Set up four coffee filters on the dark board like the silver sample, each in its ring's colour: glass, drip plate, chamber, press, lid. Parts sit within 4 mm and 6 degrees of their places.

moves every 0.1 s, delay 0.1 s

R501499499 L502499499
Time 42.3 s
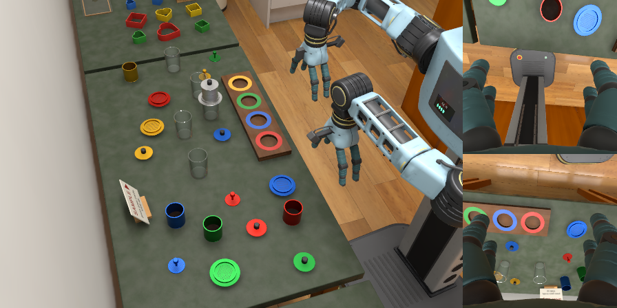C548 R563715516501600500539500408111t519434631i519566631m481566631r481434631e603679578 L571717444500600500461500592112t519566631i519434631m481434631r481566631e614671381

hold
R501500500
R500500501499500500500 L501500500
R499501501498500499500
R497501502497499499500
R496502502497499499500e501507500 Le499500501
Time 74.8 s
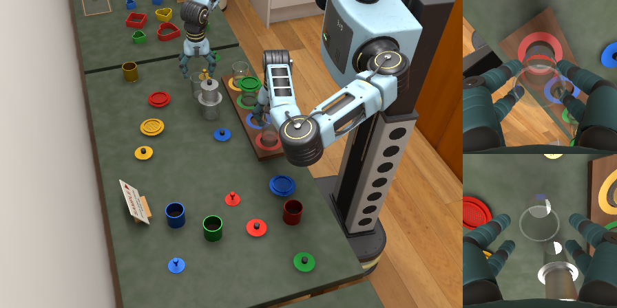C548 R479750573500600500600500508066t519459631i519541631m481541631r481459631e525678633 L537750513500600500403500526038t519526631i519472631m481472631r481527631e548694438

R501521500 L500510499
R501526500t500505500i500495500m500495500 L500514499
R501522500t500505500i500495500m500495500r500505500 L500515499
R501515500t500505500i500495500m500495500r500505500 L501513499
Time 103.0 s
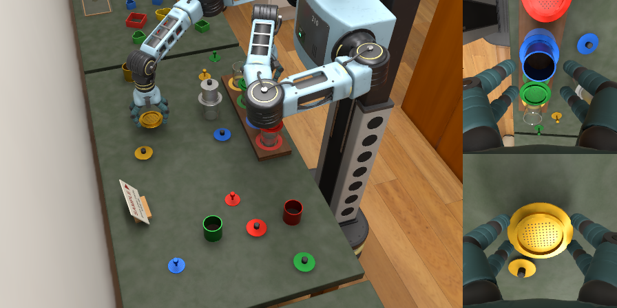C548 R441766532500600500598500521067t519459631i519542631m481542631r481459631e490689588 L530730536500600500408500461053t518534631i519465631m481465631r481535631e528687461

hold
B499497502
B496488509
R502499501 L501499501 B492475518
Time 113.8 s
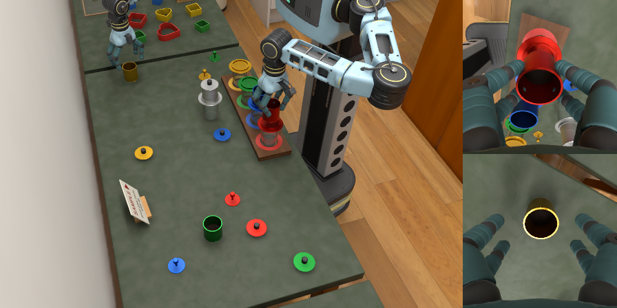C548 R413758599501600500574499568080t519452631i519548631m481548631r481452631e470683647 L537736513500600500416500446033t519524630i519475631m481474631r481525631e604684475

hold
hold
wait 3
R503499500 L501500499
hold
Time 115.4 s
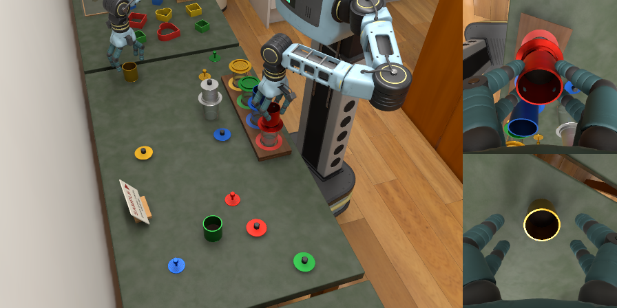C548 R414758599500600500574500568080t519452631i519548631m481548631r481452631e470683647 L537741513500600501416500446033t519524630i519475631m481475631r481525631e604686475

L501504501
hold
hold
hold
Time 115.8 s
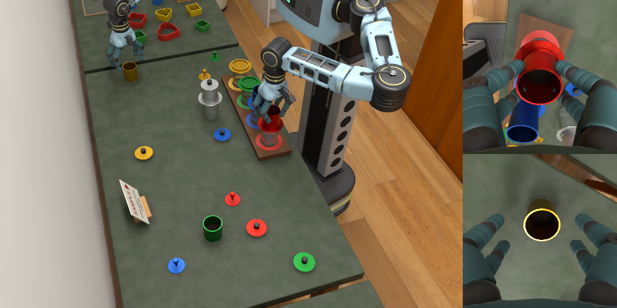C548 R414758599500600500574500568080t519452631i519548631m481548631r481452631e470683647 L537743513500600501416500446034t519525631i519475631m481474631r481525631e604686475

L501500500t500494499i501510498m501510498r501490498
L501501500t500501500i500501500m500501500r500501500
L501500500t500502500i500498500m500498500r500502500
L501498501t500504500i500496500m500496500r500504500
R501499500 L501494501t500508500i500492500m500492500r500508500
L501489500t500508500i500491500m500492500r500508500
L500481499t500505500i500494500m500495500r500505500
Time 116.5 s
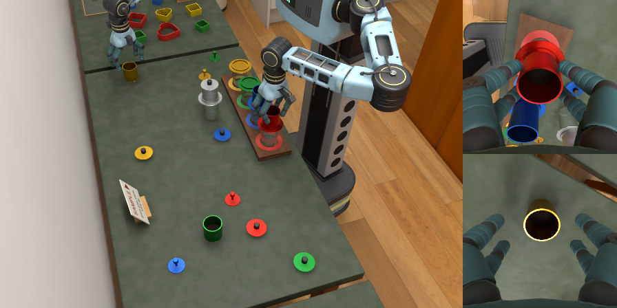C548 R414758599500600500574500568080t519452631i519548631m481548631r481452631e470683647 L537742513500600501416500446046t519531631i519469631m481469631r481531631e604686475

L499474496500501500500i500498500m500498500
L493469487500502500500
L486468476500503500500
L479477465500503500500
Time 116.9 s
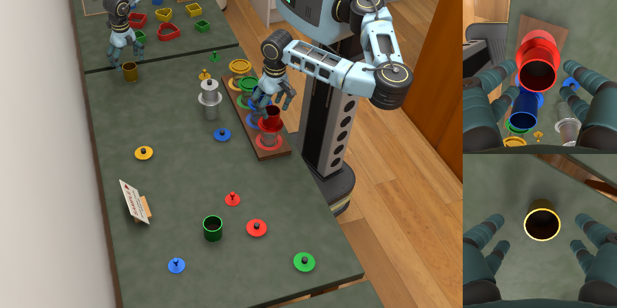C548 R414758599500600500574500568080t519452631i519548631m481548631r481452631e470683647 L536733510500600501415500447053t519534631i519466631m481465631r481534631e604683475

L476489460500503500500
L479500465499503500500
L486506475
L493506486499502501500
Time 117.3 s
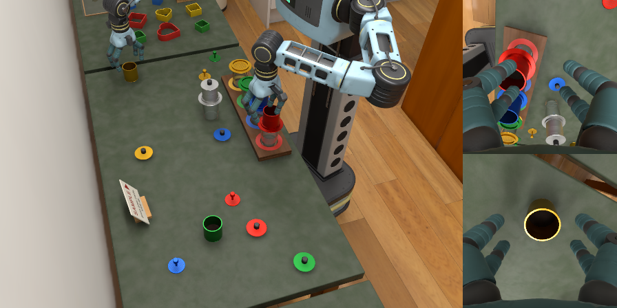C548 R414758598500600500574500568080t519452631i519548631m481548631r481452631e470683647 L528730498500600501413501450053t519534631i519466631m481465631r481534631e601683475

hold
hold
hold
hold
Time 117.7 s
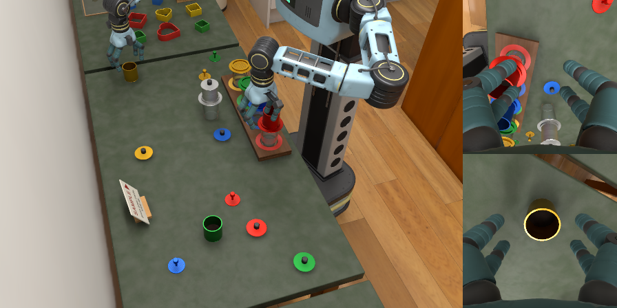C548 R414758599500600500574500568080t519452631i519548631m481548631r481452631e470683647 L527731496500600500413500452053t519534631i519466631m481465631r481534631e601683475

R502510501t500505500i500494500m500495500r500505500
R504520502 L501500501
R504524502t500505500i500494500
R503521502t500505500i500494500m500495500r500505500
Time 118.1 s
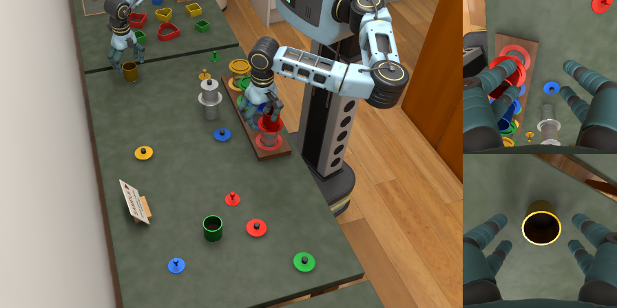C548 R414763599500600500574500568070t519456631i519543631m481544631r481456631e470685646 L527731496500600500413500452053t519534631i519466631m481465631r481534631e601683475

R502515501t500505500i500494500m500495500r500505500
R502509501t500505500i500495500m500495500r500505500
R501504501t500505500i500495500m500495500r500505500
Rt500505500i500495500m500495500r500505500
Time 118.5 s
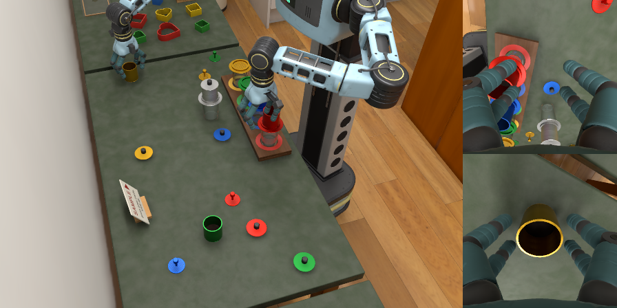C548 R415767599500600500574500568058t519462631i519537631m481539631r481461631e471687646 L527731496500600500413500452053t519534631i519466631m481465631r481534631e601683475

Rt500505500i500495500m500495500r500505500
Rt500505500i500495500m500495500r500505500
Rt500505500i500495500m500495500r500505500
Rt500505500i500495500m500495500r500505500
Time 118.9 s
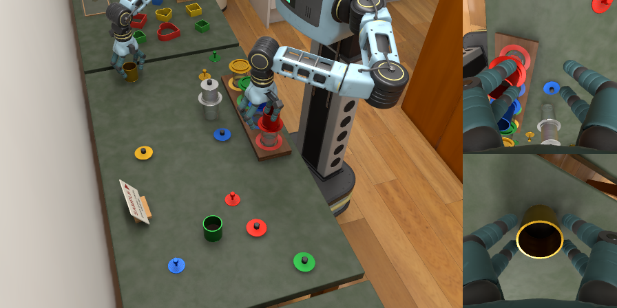C548 R414767599500600500574500568047t519469631i519532631m481533631r481467631e471688645 L527731496500600500413500452053t519534631i519466631m481465631r481534631e601683475

Rt500505500i500495500m500495500r500505500
Rt500505500i500495500m500495500r500505500
Rt500505500i500495500m500495500r500505500
Rt500505500i500495500m500495500r500505500 L500501499t500492500i500508500m500508500r500492500
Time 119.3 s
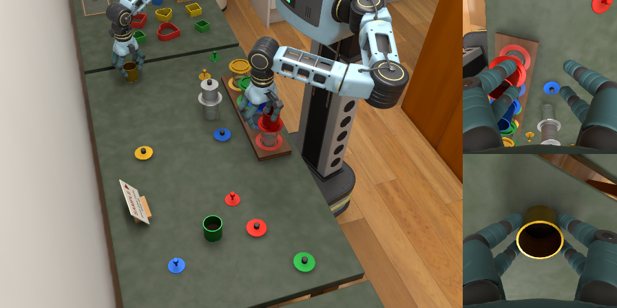C548 R414767599500600500574500568036t519474631i519527631m481528631r481472631e471687645 L527731496500600500413500452053t519534631i519466631m481465631r481534631e601683475

Rt500501500i500499500m500499500r500501500 L497503495t500488500i500512500m500512500r500488500
Rt500505499i500492498m500491498r500509498 L494507490t500497501i500502500m500502500r500498500e495499500
Rt500510497i500484495m500483495r500516495 L491511484500501500500t500496499i500508498m500508498r500492498
Rt500513495i500479493m500479493r500521493 L488515479500502500500t500499500i500502500m500502500r500498500
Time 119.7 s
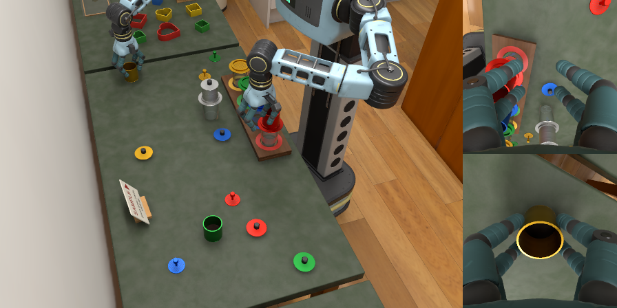C548 R414767599500600500574500568033t519476631i519525631m481526631r481474631e471688645 L525733493500600500412500452037t519527631i519473631m481473631r481527631e600683475

Rt500512496i500481494m500481494r500519494 L486516477500502500500t500494498i500509498m500509498r500491498
Rt499507498i500487496m500486496r500513496 L486517476500502500500t500490497i500514496m500514496r500486496
R501498500 L486517476499502500500t500500501i500499500m500499500r500501500
R504495500 L486517476499502501500t500498501i500504500m500504500r500496500
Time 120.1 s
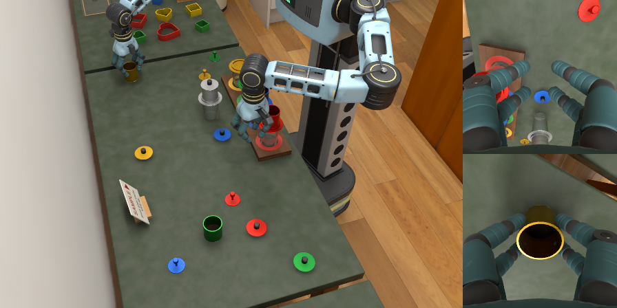C548 R414767599500600500574500568032t519476630i519525631m481526631r481474631e471688646 L520739485500600501411501454020t519519629i519483629m481483629r481516629e596685475

R510487499 L486518476499502501500t500503502i500495503m500495503r500506503
R521479498 L486518476499503501500i500497502
R536473496500499500500t500508498r500514496 L486518476r500504501
R550471494500498500500t500510498i500484496m500484496r500516496 L486518476500502500500m500498500
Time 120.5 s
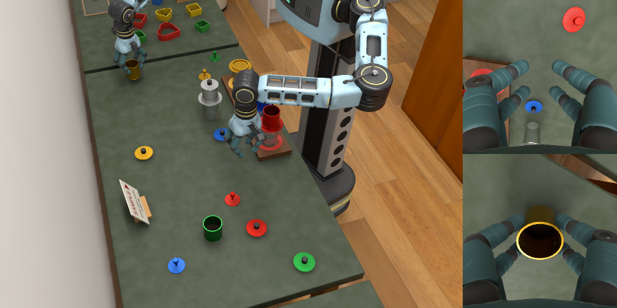C548 R420762598499600500574500568032t519476630i519525631m481526631r481474631e471684651 L515745476500600501410501456026t519522631i519479631m481479631r481521631e592687476

R559472493t500511497i500482495m500482495r500518495 L486518477500502501500i500499500
R563474492499498499500t500512497i500481494m500480494r500520494 L486519477499503501500
R565476491500498499500e505487522 L487520477
R565477491500498498500m500481494e505488516 L487521478499502501500
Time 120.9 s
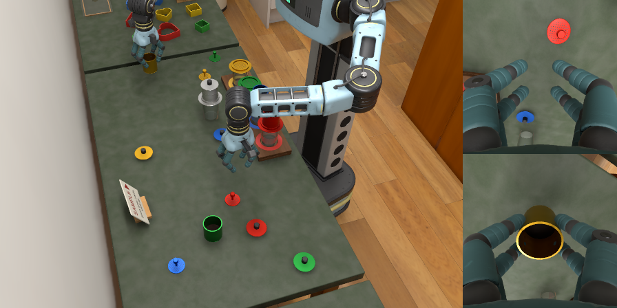C548 R439753596499600500572501569031t519477630i519524631m481525631r481474631e473679662 L510751469500600501409501459027t519522631i519478631m481478631r481522631e586689478

R566478491500498499500e504489512 L488523480499502501500
R566480491500498498500 L490524483499502500500
R566480491500498499500 L493520489499502500500
R566481492500498499500 L497515494
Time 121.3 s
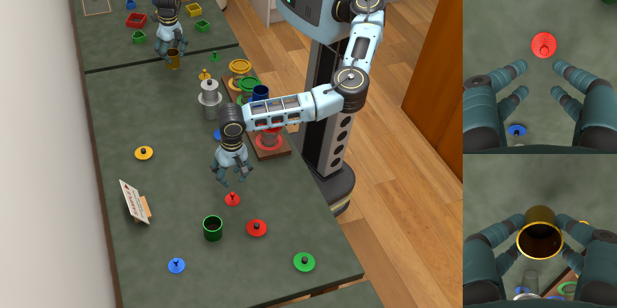C548 R460747592499600500571501571031t519477630i519524631m481526631r481474631e474675666 L506759462501600501408501461028t519522631i519478631m481478631r481522631e580692480

R567481492500498499500 L499508498500501501500
R567482492500498499500
R567482491500497498500
R567483491e494490480
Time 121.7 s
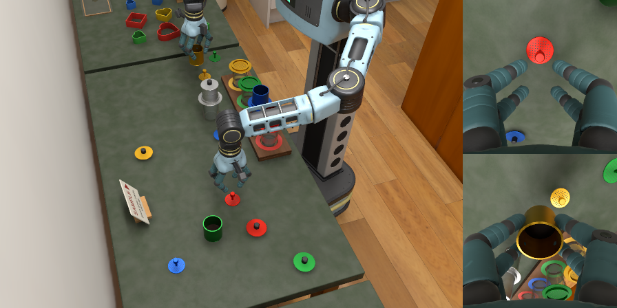C548 R482741589499600500569501572031t519477630i519524631m481526631r481475631e474674665 L506761462500600501408500462028t519522631i519478631m481478631r481522631e579693481

R567484491
R566486491500498499500
R563489492500498499500
R557494493500497499500
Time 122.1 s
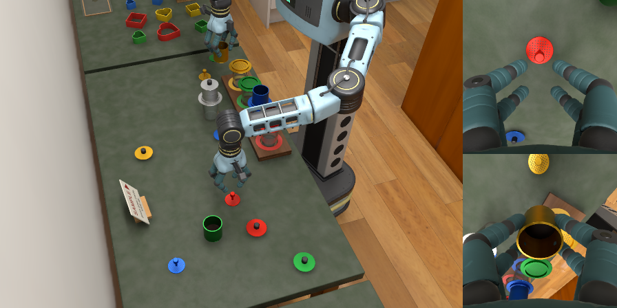C548 R503736586499600500567501574031t519477630i519524631m481526631r481475631e472670655 L506761462500600501408500462028t519522631i519478631m481478631r481522631e579693481

R544500495
R529504497
R516504499
hold
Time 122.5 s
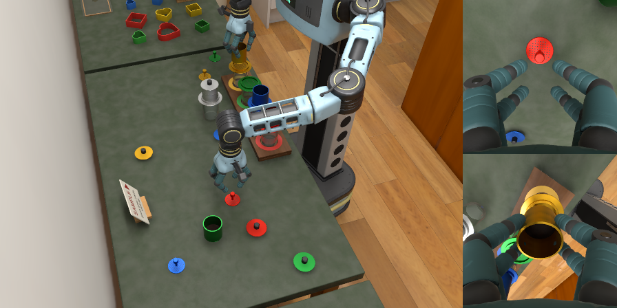C548 R515736585499600500566501575031t519477630i519524631m481526631r481475631e471670646 L506761462500600501408500462028t519522631i519478631m481478631r481522631e579693481

R503501501
hold
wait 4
R500500502 L501499502
hold
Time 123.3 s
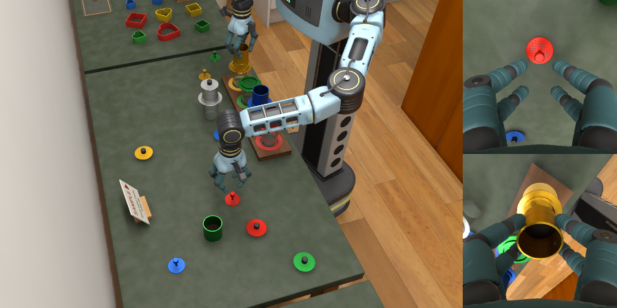C548 R515737585500600500566500575031t519477630i519524631m481526631r481475631e470670646 L506761462500600501408500462028t519522631i519478631m481478631r481522631e579693481

hold
hold
R500504501 L501509501t500498500i500503500m500502500r500498500
R500509501 L501519502t500495500i500505500m500505500r500495500
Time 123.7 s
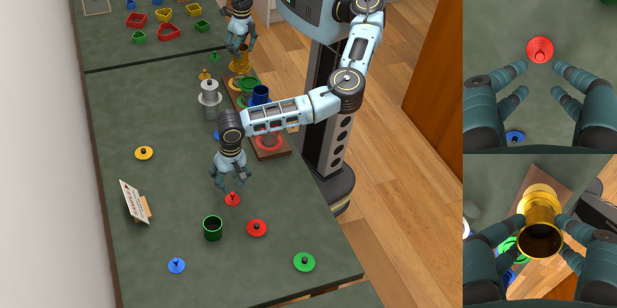C548 R515737585500600500566500575031t519477630i519524631m481526631r481475631e470670646 L506761462500600501408500462027t519522631i519478631m481478631r481522631e579693481

R500513501 L501523502t500495500i500505500
R500513501 L500521502t500495500i500505500m500505500r500495500
R500511501 L501514501t500495500i500505500m500505500r500495500
R500508501 L501508501t500495500i500505500m500505500r500495500
